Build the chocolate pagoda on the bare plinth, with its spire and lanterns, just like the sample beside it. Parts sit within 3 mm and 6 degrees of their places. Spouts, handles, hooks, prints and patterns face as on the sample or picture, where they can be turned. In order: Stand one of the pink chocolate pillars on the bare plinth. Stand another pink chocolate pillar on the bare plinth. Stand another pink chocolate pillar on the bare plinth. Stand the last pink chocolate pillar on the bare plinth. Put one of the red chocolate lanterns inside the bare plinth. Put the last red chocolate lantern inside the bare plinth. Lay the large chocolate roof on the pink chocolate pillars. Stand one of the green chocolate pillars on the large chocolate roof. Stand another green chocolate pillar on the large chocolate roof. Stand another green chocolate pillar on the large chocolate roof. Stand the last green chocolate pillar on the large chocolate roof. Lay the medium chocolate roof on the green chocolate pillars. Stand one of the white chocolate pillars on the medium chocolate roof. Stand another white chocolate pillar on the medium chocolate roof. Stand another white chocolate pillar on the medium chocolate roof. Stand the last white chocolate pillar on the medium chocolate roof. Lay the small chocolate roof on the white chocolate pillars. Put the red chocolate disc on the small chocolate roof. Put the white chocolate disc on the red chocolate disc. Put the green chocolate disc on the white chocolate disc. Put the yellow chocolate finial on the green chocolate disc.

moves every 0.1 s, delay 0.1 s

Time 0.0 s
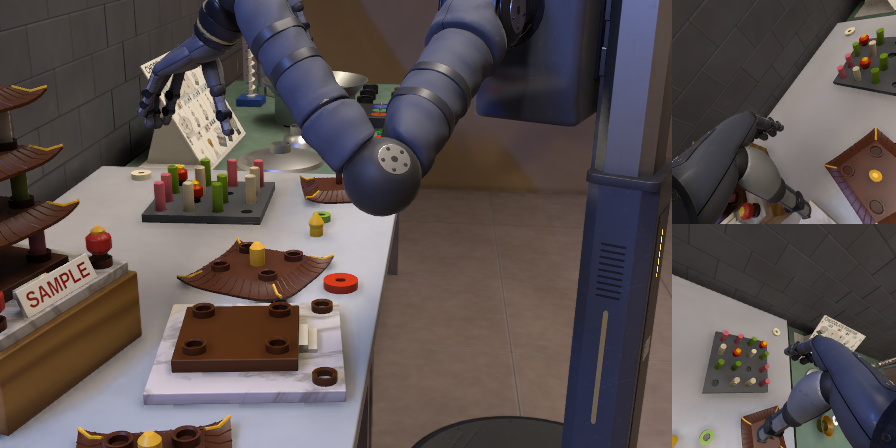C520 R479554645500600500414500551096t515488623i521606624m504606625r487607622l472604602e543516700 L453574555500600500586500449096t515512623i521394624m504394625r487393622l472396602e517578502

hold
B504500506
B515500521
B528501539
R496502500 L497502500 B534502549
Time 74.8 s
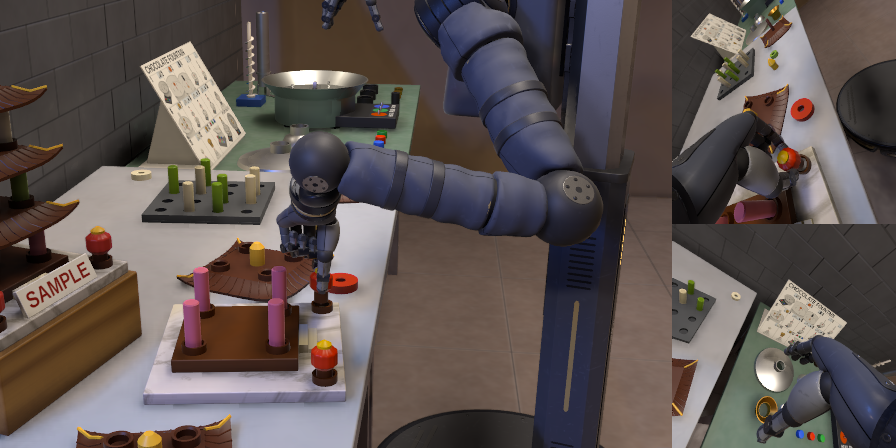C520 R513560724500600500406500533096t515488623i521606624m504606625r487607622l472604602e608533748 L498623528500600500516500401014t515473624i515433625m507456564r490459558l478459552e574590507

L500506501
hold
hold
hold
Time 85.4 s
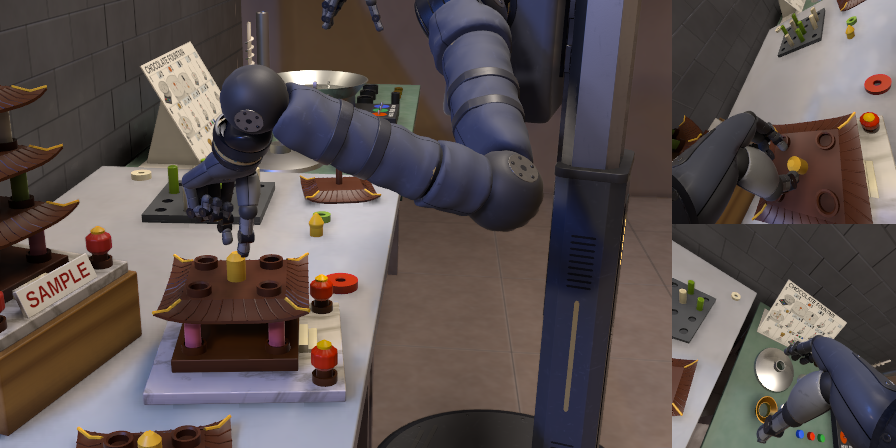C520 R513559724500600500406500533096t515488623i521606624m504606625r487607622l472604602e608533748 L472598505502600499553498415018t515476624i515429625m506457573r490460564l478460557e552580493

L497496550500499500500t500501500r500500502
L497501554l501500501
L496504555500498500500
L494505555501498500500l501501501
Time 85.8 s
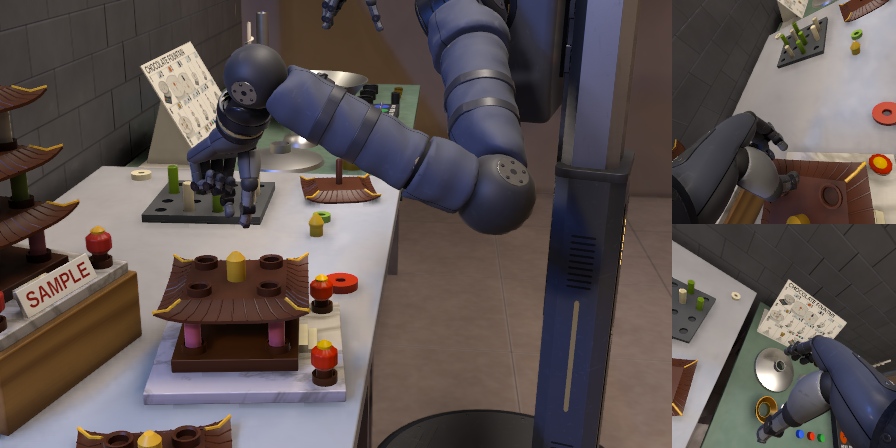C520 R513560724500600500406500533096t515488623i521606624m504606625r487607622l472604602e607533748 L470597526502600499554498416019t515477624i515429625m506457574r490460566l478460559e550581494

L493506556501497501500
L493506556501497501500
L493507555
L492507555500498501500
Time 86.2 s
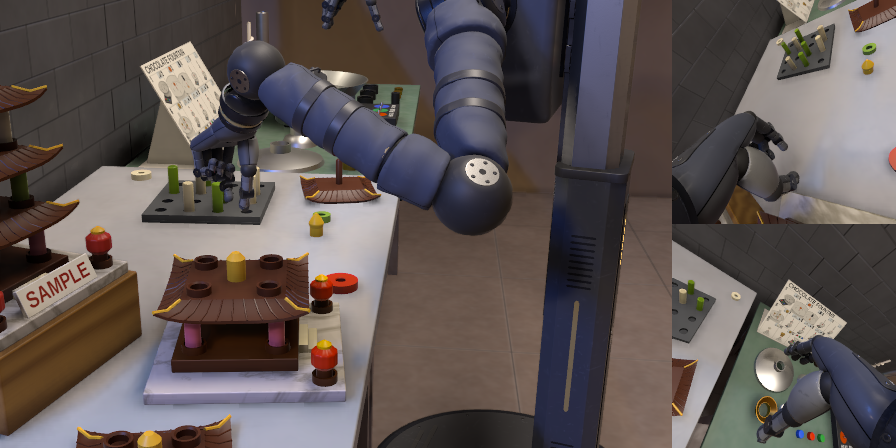C520 R513559724500600500406500533096t515488623i521606624m504606625r487607622l472604602e607533748 L467599549502600499557498418019t515477624i515429625m506457574r490460566l479461560e543582494

L491507554500497501500
L491506552501497501500
L491506548
L491506546501498501500
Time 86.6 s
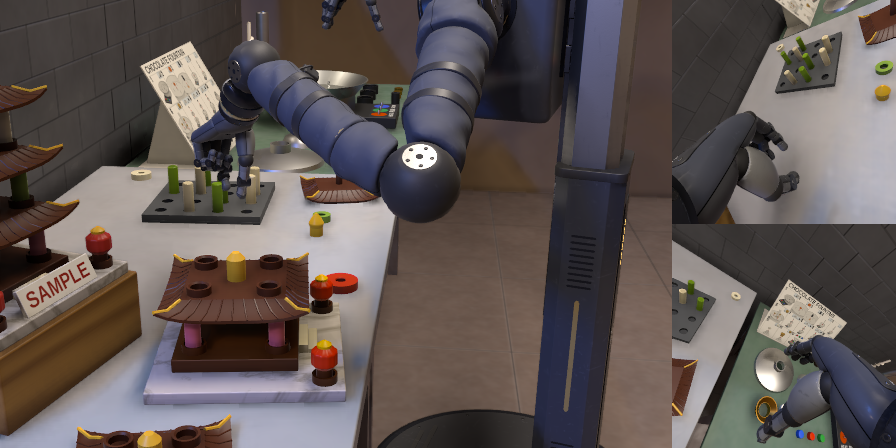C520 R513559724500600500406500533096t515488623i521606624m504606625r487607622l472604602e607533748 L464602569502600499559498419019t515477624i515429625m506457574r490460566l479461560e528578495

L490507547e463515528
L490507550501498500500e465527540
L488507553
L488507555500499501500
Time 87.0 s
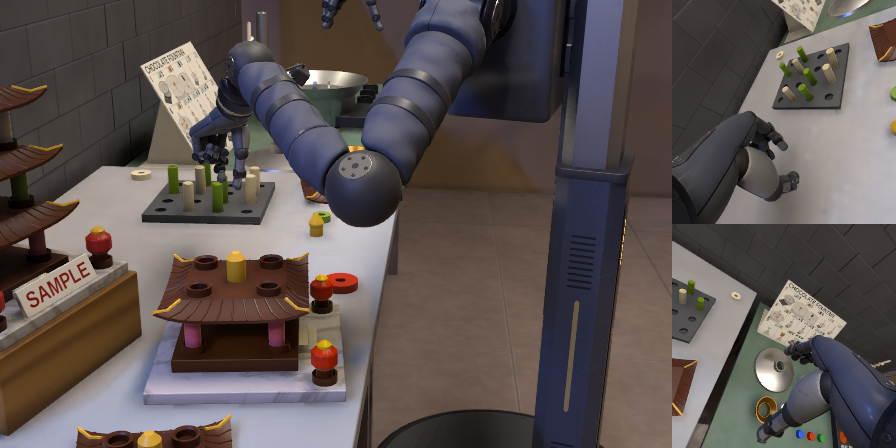C520 R513559723500600500406500533096t515488623i521606624m504606625r487607622l472604602e607533748 L460605592502600500561499421019t515477624i515429625m506457574r490460566l479461560e511583506

L488506555
L488506555
L488508553501499501500
L488508550
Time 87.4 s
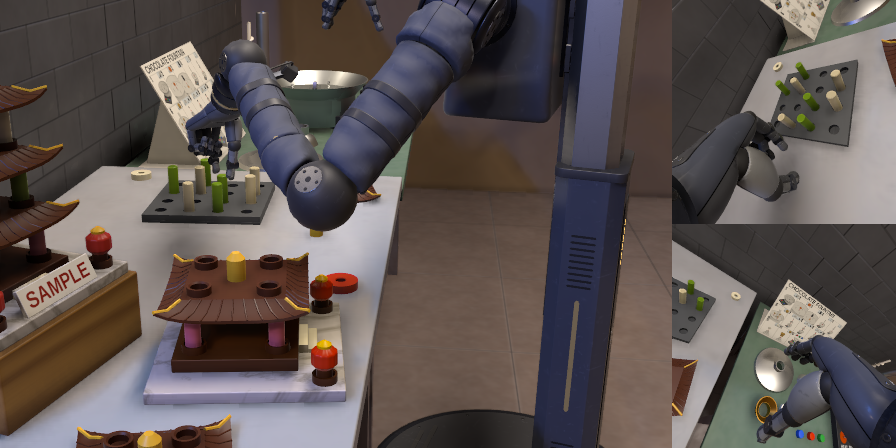C520 R513559724500600500406500533096t515488623i521606624m504606625r487607622l472604602e607533748 L454608616501600499562499421019t515477624i515429625m506457574r490460566l479461560e499593528

L489508543
L491508535
L494509524
L496508514
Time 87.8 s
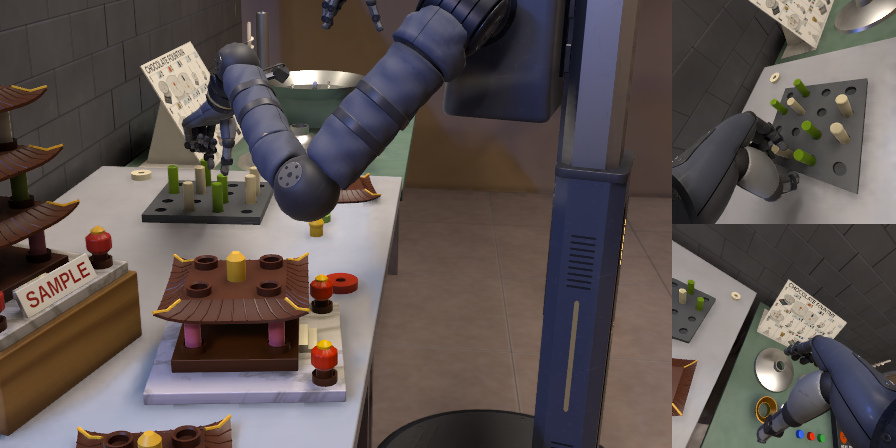C520 R513560724500600500406500533096t515488623i521606624m504606625r487607622l472604602e608533748 L450612634501600500562499422019t515477624i515429625m506457574r490460566l479461560e493596546

L498505506
hold
hold
hold
L499505499
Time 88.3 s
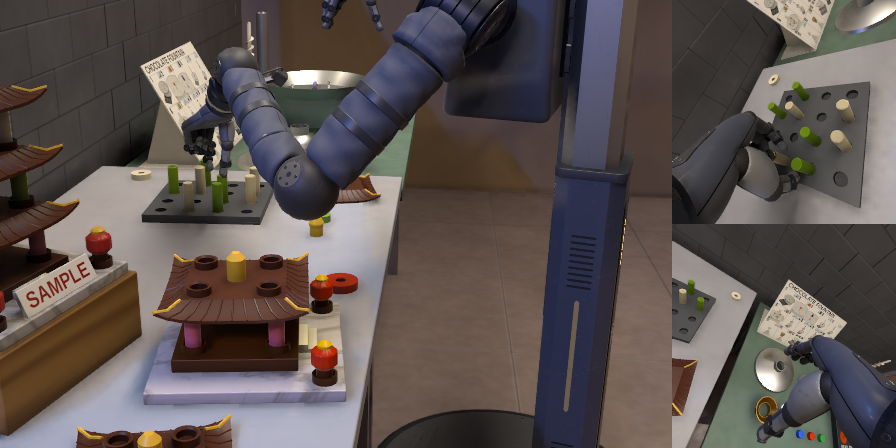C520 R513560724500600500406500533096t515488623i521606624m504606625r487607622l472604602e608533748 L449613636500600500562500422019t515477624i515429625m506457574r490460566l479461560e493596549

L499511499
L500516499
L500517500
L500515500
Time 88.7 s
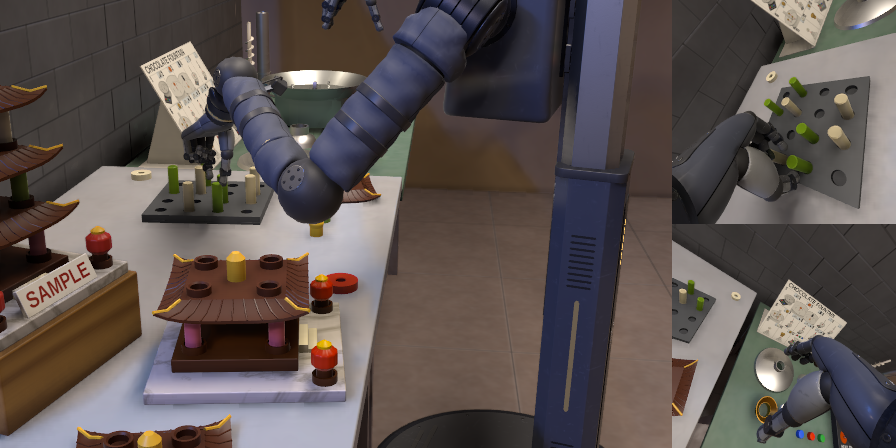C520 R513560724500600500406500533096t515488623i521606624m504606625r487607622l472604602e608533748 L449618636501600500562500422019t515477624i515429625m506457574r490460566l479461560e494597549

L500512500
hold
hold
hold
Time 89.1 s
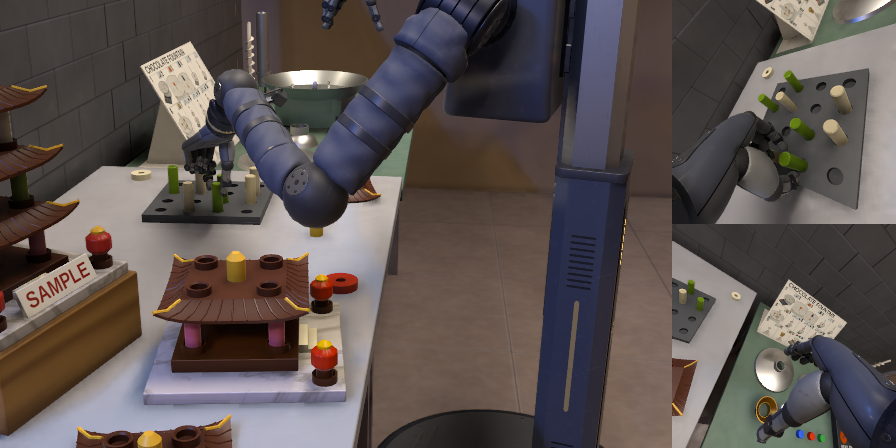C520 R513560724500600500406500533096t515488623i521606624m504606625r487607622l472604602e608533748 L449622636500600500562500422019t515477624i515429625m506457574r490460566l479461560e496599548

hold
L500500500t501497500i500503500
Lt501496500
hold
Lt500497500i500503500
Lt500497500i500503500
Li500503500
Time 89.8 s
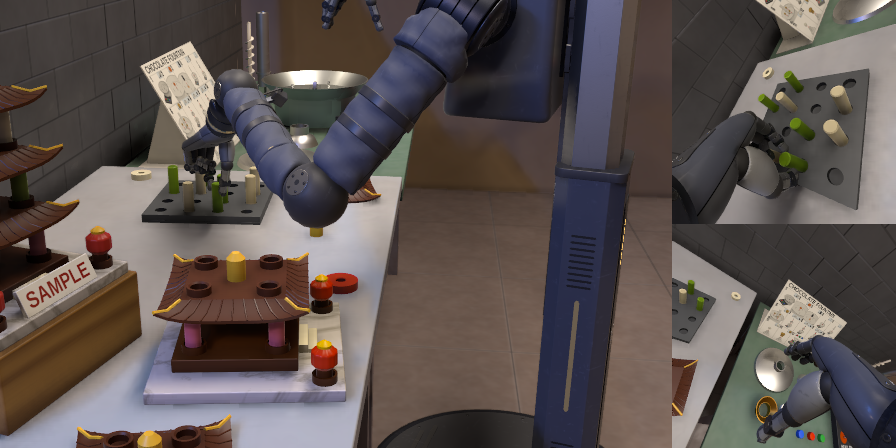C520 R513560724500600500406500533096t515488623i521606624m504606625r487607622l472604602e608533748 L449622636500600500562500422012t515472624i516433625m506457574r490460566l479461560e496599548

Lt500497500i500503500
Li500503500
Lt500497500i500503500
Lt500497500i500504500
Li500504500
Li500503499r500500499
Lt500495498i500506498m500500497r500500497l500500498
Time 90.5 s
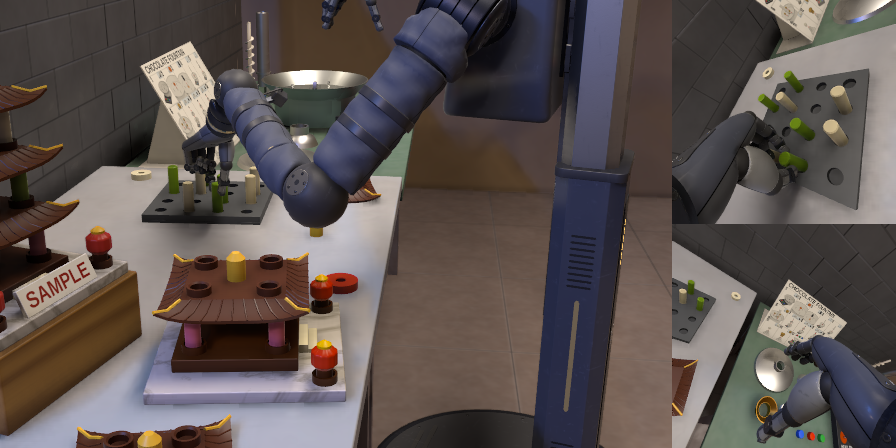C520 R513560724500600500406500533096t515488623i521606624m504606625r487607622l472604602e608533748 L449622636500600500562500422007t515469624i516437626m506457574r490460566l479461560e496599548

Lt500494498
L500499500t500492498i501506498m500500497r500500497l501500497
L500494500t500493499m500500497r500500497
L500488499m500500497r500500497l501500497
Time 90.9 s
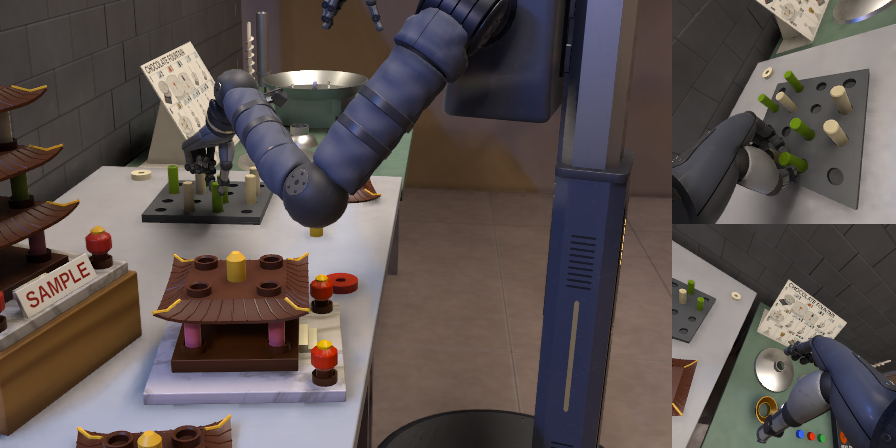C520 R513560724500600500406500533096t515488623i521606624m504606625r487607622l472604602e608533748 L449622636500600500562500422006t515468624i515438625m506457571r490460564l479461557e496599548

L500483497m500500497r500500497
L499480493
L498475483m500500497r500499498l500499498
L497471471
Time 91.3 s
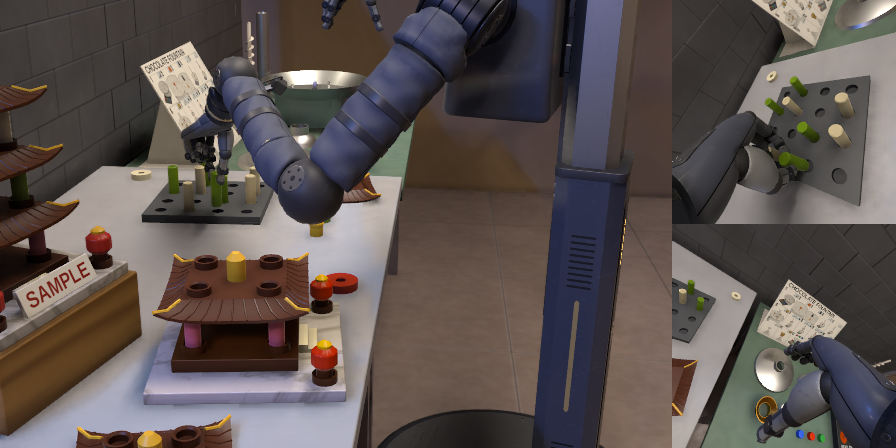C520 R513560724500600500406500533096t515488623i521606624m504606625r487607622l472604602e608533748 L448616635500600500562500422006t515468624i516438625m506456568r490460560l479461555e494597548

L498470460
L499472454m500499498r499499499l500499499
L500474451500498500500
L501476450500496500500
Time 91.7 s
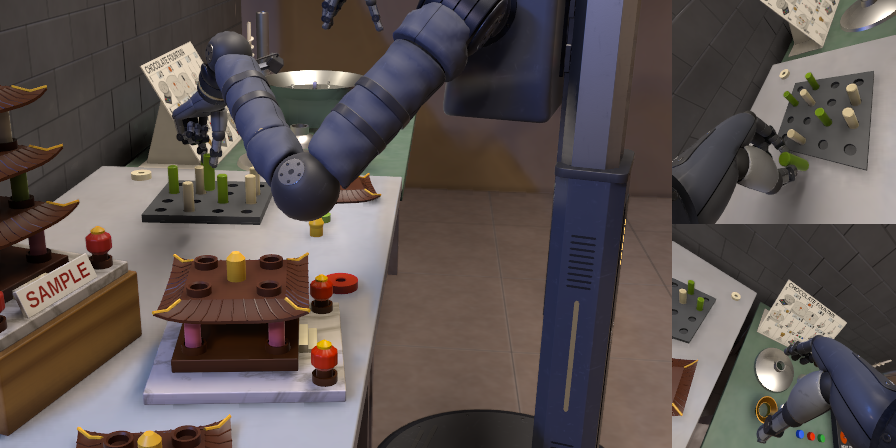C520 R513560724500600500406500533096t515488623i521606624m504606625r487607622l472604602e608533748 L448604619500600500562500422006t515468624i516438625m506456565r490459559l479460553e493592536

L502478450500495499500r500499499
L504480449500494499500e516485461
L505482448499494500500
L506483448499493500500
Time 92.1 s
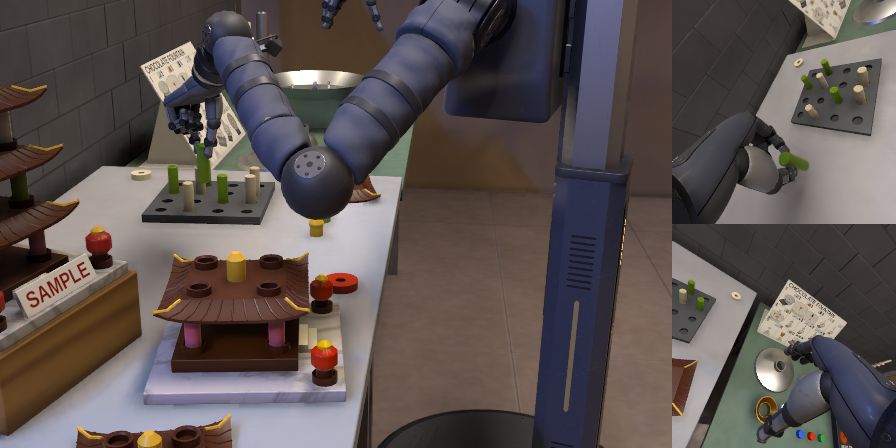C520 R513560724500600500406500533096t515488623i521606624m504606625r487607622l472604602e608533748 L448595600500600501567501426006t515468624i516438625m506455564r490458558l479459552e498585518

L507484448500492499500
L508486449500492499500e532485467
L509487451499492500500e533493475
L509489452499491500500e533502484
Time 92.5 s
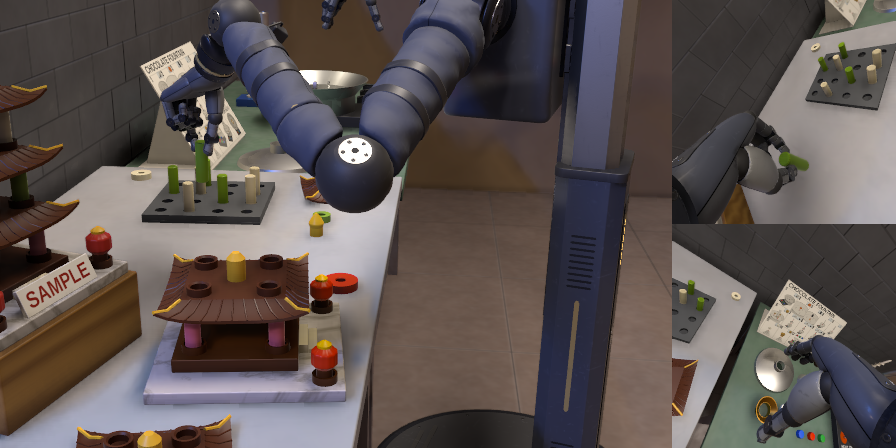C520 R513559724500600500406500533096t515488623i521606624m504606625r487607622l472604602e608533748 L452587575500600501576500435006t515468624i516438625m506455564r490458558l479459552e510577502

L510490451500490499500e532511492
L512491449500490499500
L514492447499489499500
L515493446499489500500
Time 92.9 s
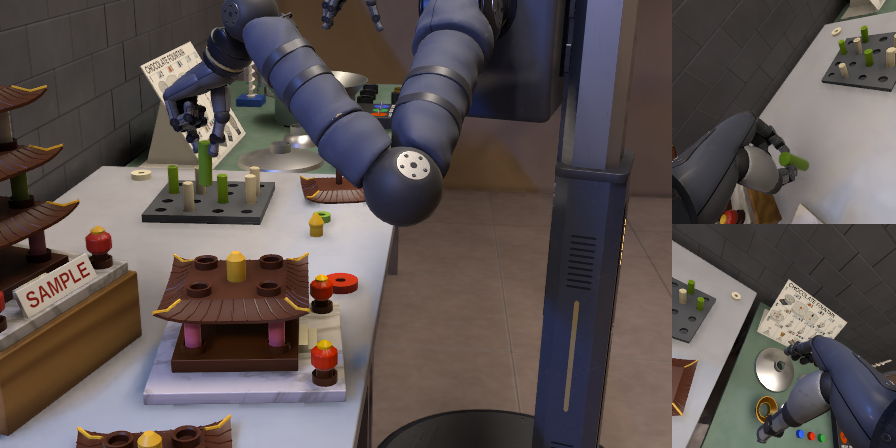C520 R513560724500600500406500533096t515488623i521606624m504606625r487607622l472604602e608533748 L457582555500600501584501445006t515468624i516438625m506455564r490458558l479459552e525581498

L516495447499489500500
L517497447500489499500e530508500
L519499448500489499500e534501496
L520501448500490499500e538496494
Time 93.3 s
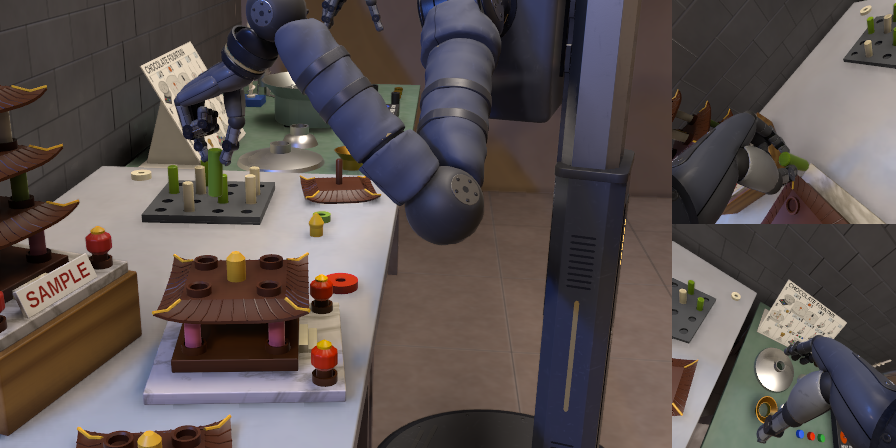C520 R513560724500600500406500533096t515488623i521606624m504606625r487607622l472604602e608533748 L463580532500600501591501459006t515468624i516438625m506455564r490458558l479459552e537586499

L521503448499490499500e535499498
L523505449499491499500e535499500
L523509452500492500500e537499502
L523513456500494500500e533502506
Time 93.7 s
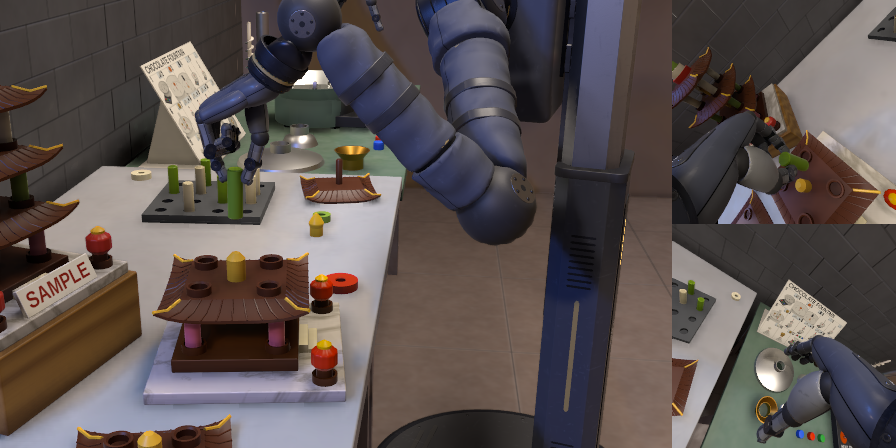C520 R513560724500600500406500533096t515488623i521606624m504606625r487607622l472604602e608533748 L473581510500600501596500473006t515468624i516438625m506455564r490458558l479459552e553586498

L520517464
L515520474499498499500
L509519485
L504515493
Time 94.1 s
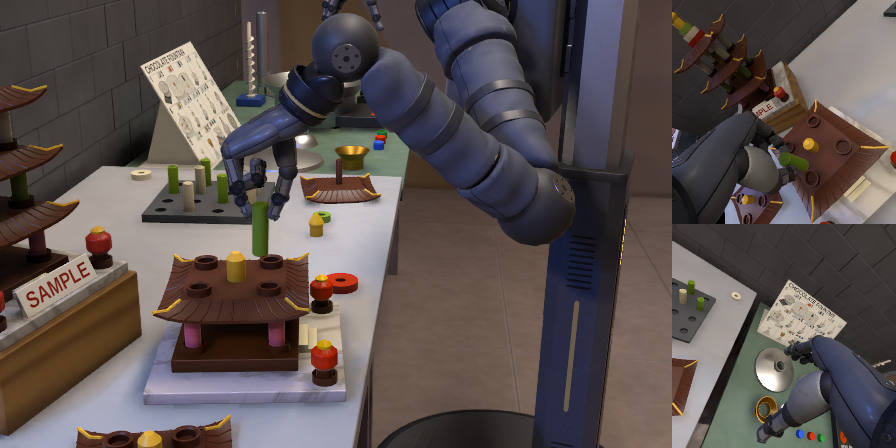C520 R513559724500600500406500533096t515488623i521606624m504606625r487607622l472604602e607533748 L481587495500600501598500479006t515468624i516438625m506455564r490458558l479459552e564588501

L501508498
hold
hold
L500502500500500499500
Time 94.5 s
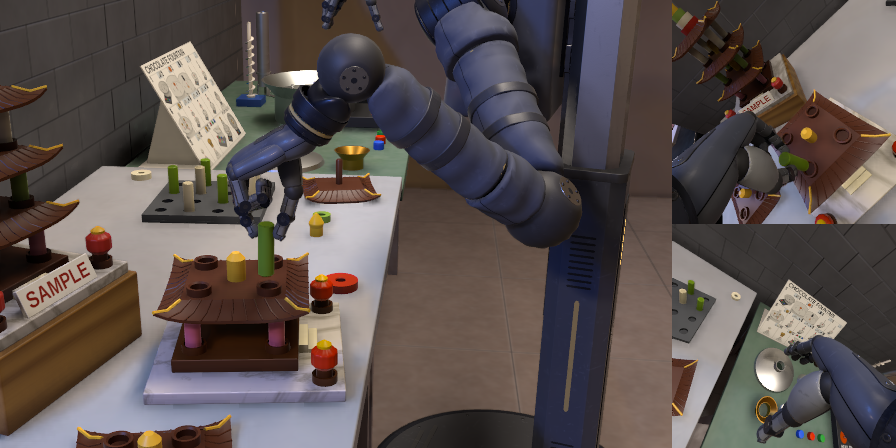C520 R513559724500600500406500533096t515488623i521606624m504606625r487607622l472604602e608533748 L482591493501600500598500479006t515468624i516438625m506455564r490458558l479459552e566589503

L501504500500500497500
L501506500
L500507500
L500509500
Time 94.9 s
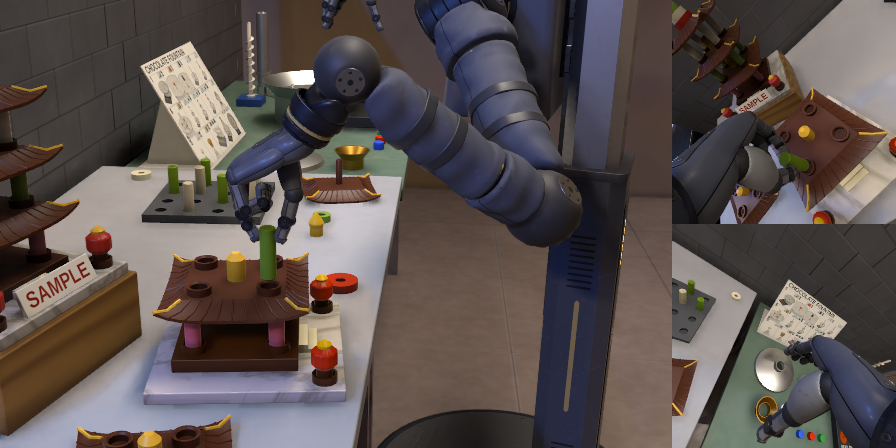C520 R513559724500600500406500533096t515488623i521606624m504606625r487607622l472604602e608533748 L483592493503600500598497479006t515468624i516438625m506455564r490458558l479459552e566589502

L500510500t501493498i500506499
L500508500
L500506500
hold
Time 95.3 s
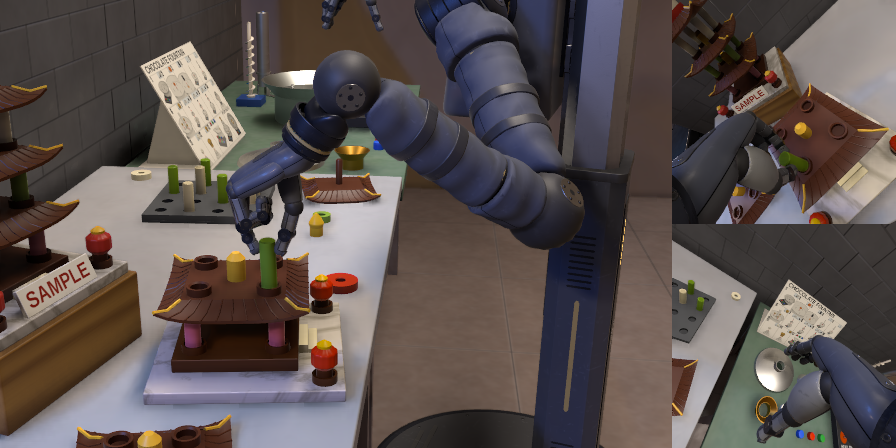C520 R513559724500600500406500533096t515488623i521606624m504606625r487607622l472604602e608533748 L483597493503600500598497479006t515467624i515437625m506455564r490458558l479459552e567590504

hold
hold
L500502500t500495499i501505499
Lt500498500i500502500
Lt500501500i500499500
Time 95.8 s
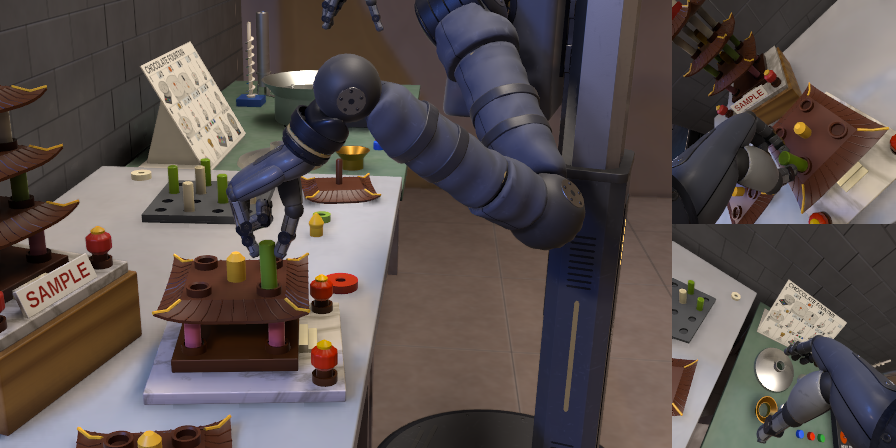C520 R513560724500600500406500533096t515488623i521606624m504606625r487607622l472604602e608533748 L483597493503600500598497479006t516467624i515437625m506456564r490458558l479459552e568590505

L500500500t500502500i500498500
L499495500t500503500i500497500
L499489500t500504500i500496500
L499485503t500506500i500495500m500499503r500500502l500502502
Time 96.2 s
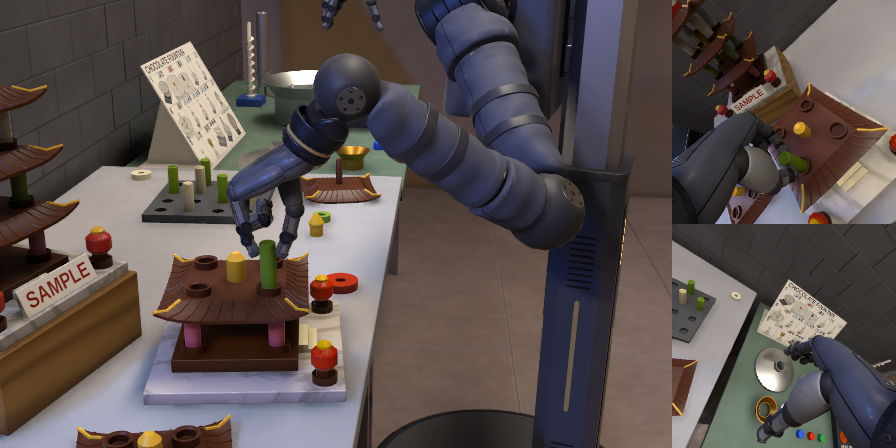C520 R513560724500600500406500533096t515488623i521606624m504606625r487607622l472604602e608533748 L483597493503600500598497479009t515470624i515435626m506456564r490458558l479459552e567590504

L497484508t500505500m500500504l501503503
L491490522500501500500t500504500m500500506r500501506l500501505
L484498536500502500500m500501504l500500504
L481504546500505500500m500500502r500501505
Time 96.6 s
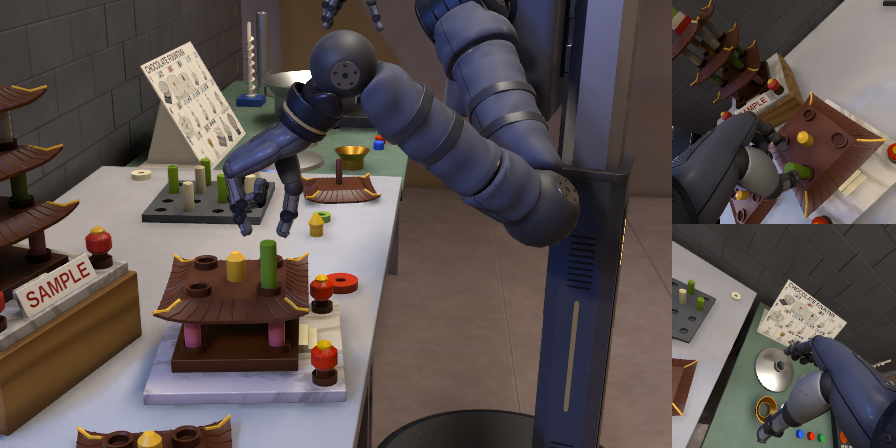C520 R513559724500600500406500533096t515488623i521606624m504606625r487607622l472604602e608533748 L481591497503600500598497478018t515475624i515430626m506456568r490459561l479461555e564588502

L481507550500507500500m500500502r500500502l500500502
L482509552500510500500m500500502r500500502
L483509552501513501500m500500502
L484509552501514501500m500500502l501500501
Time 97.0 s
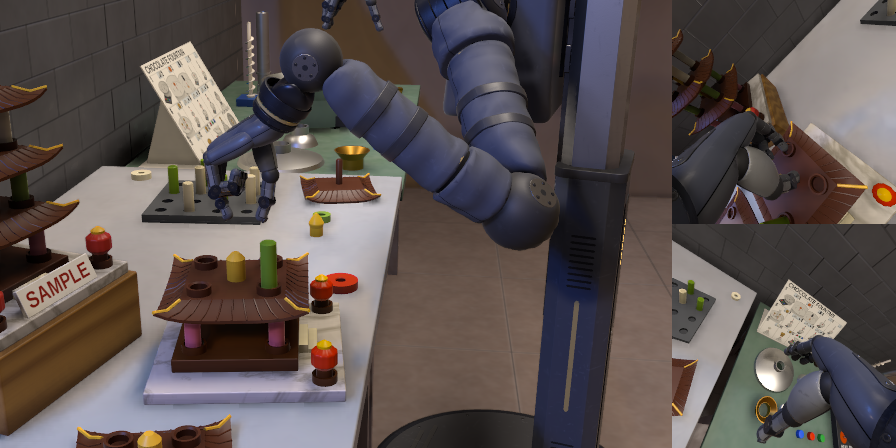C520 R513559724500600500406500533096t515488623i521606624m504606625r487607622l472604602e608533748 L473594518504600499595496469018t515476624i515430626m506456571r490459565l478461559e558589501

L485508552501515501500m500500502
L486508553501516501500
L486508553501516501500m500500501
L486508553501516500500
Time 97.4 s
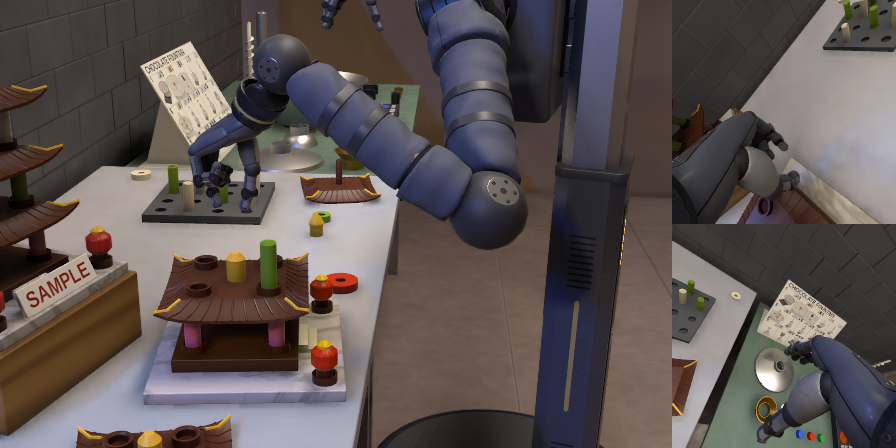C520 R513559724500600500406500533096t515488623i521606624m504606625r487607622l472604602e607533748 L466598540503600499586497449018t515476624i515430626m506456573r490459566l479461560e547588499

L487508553501515500500
L488507553501513501500
L488507553501511501500e458495508
L489506553501509501500e457501516
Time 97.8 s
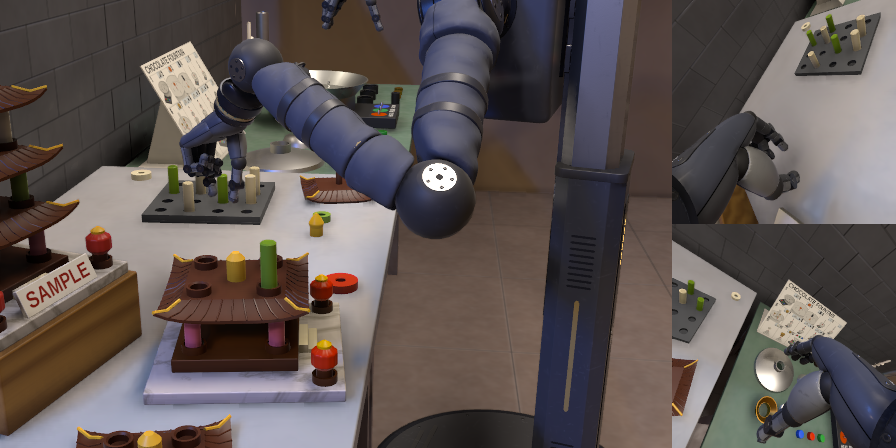C520 R513559724500600500406500533096t515488623i521606624m504606625r487607622l472604602e608533748 L461601563502600499573497431018t515476624i515430626m506456574r490459566l479461560e530583498

L489506553501508501500e459508525
L490506554501506501500e462515534
L490505555501504501500e466519541
L491505555501503501500e469520546
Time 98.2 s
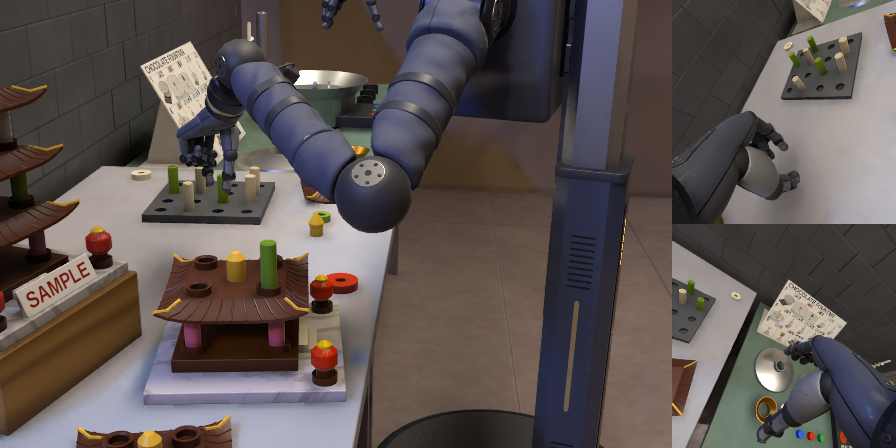C520 R513559724500600500406500533096t515488623i521606624m504606625r487607622l472604602e607533748 L456604585502600499564498423018t515476624i515430626m506456574r490459566l479461560e513586507

L492504555
L494505555
L494504555
L495505555501499501500
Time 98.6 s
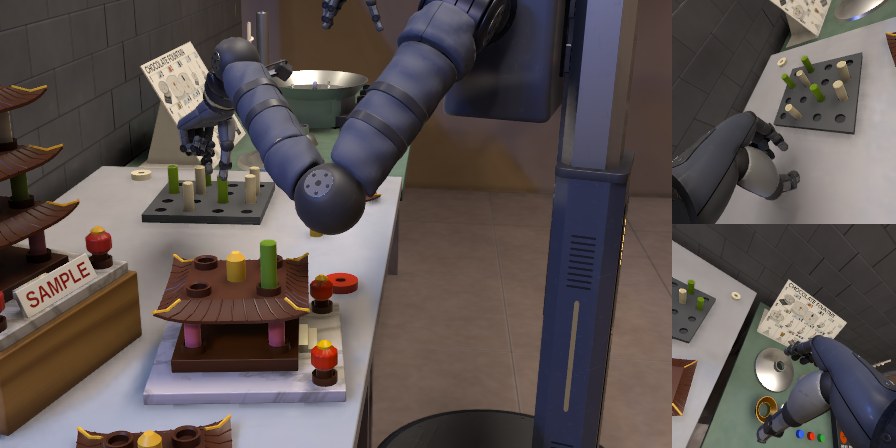C520 R513560724500600500406500533096t515488623i521606624m504606625r487607622l472604602e608533748 L452606609501600499562498421018t515476624i515430626m506456574r490459566l479461560e500593527

L496505555
L497506554
L498506552
L499507544
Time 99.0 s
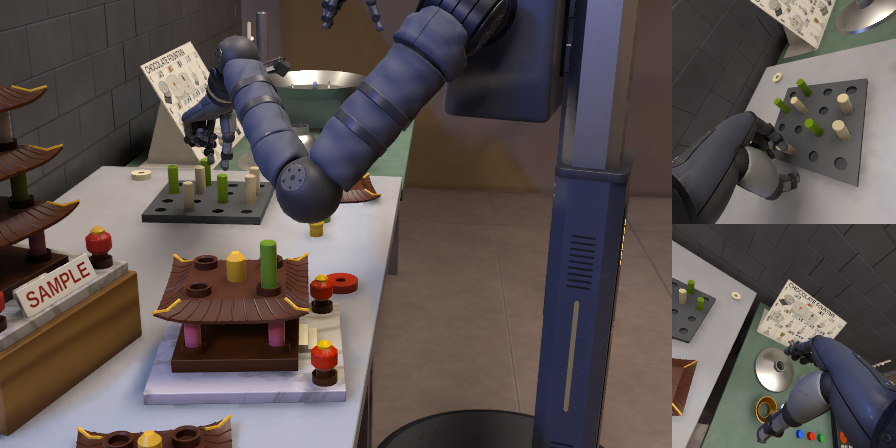C520 R513559724500600500406500533096t515488623i521606624m504606625r487607622l472604602e608533748 L450608630501600499563499422018t515476624i515430626m506456574r490459566l479461560e493597549

L499508535
L499509523
L500510512
L500507504
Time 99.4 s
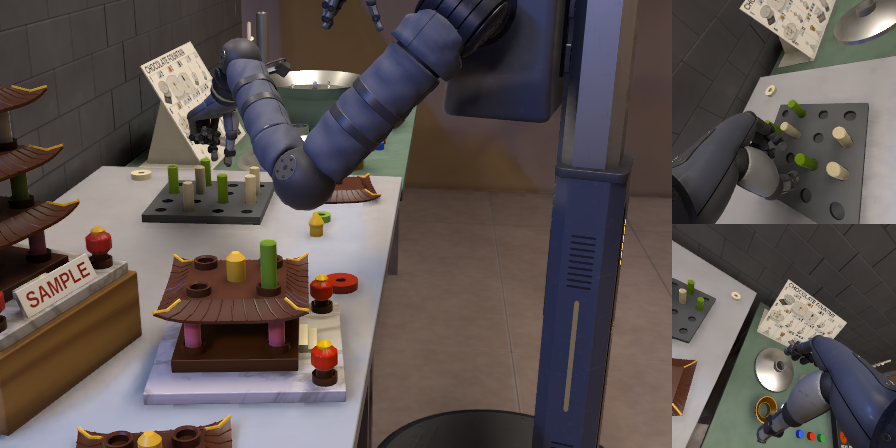C520 R513560724500600500406500533096t515488623i521606624m504606625r487607622l472604602e608533748 L450612648501600499563499422018t515476624i515430626m506456574r490459566l479461560e492597562

hold
L501500500
hold
L500501500
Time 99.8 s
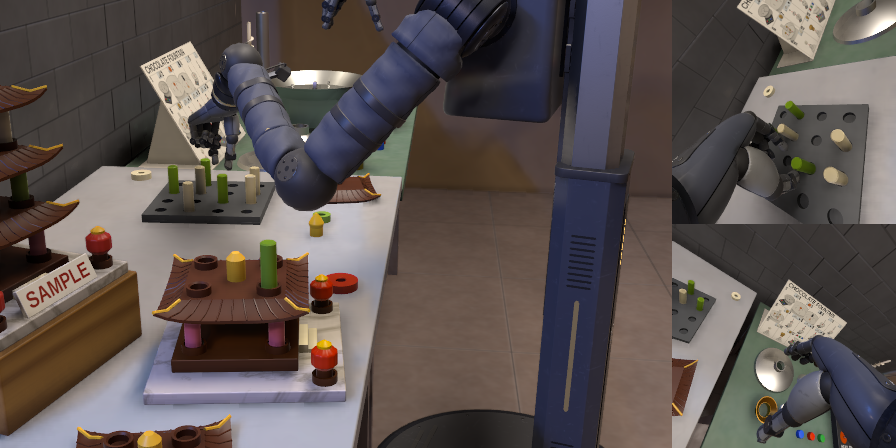C520 R513560724500600500406500533096t515488623i521606624m504606625r487607622l472604602e608533748 L450614649500600500563500422018t515476624i515430626m506456574r490459566l479461560e492597563

L499505499
L499510499500500501500
L500514499
L500516500
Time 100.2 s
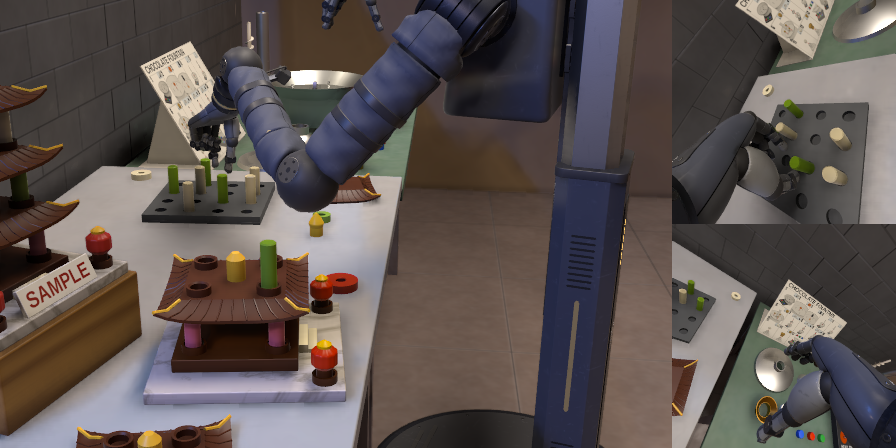C520 R513560724500600500406500533096t515488623i521606624m504606625r487607622l472604602e608533748 L450616649500600500563500422018t515476624i515430626m506456574r490459566l479461560e493598562

L500515500
L500512500
hold
hold
